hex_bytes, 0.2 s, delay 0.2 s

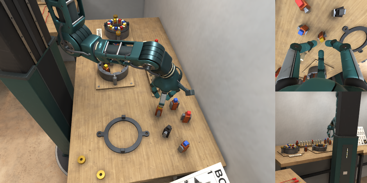R 123 549 403, 1 100 0, -96 1 -29, 28, tips 0 -22 153, 19 11 153, -19 11 152. Base. Camera 665, 4 78 62, 100 -5 0

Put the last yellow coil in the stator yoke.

8068058727F28027C9CF3800800800800800800800800800800800800
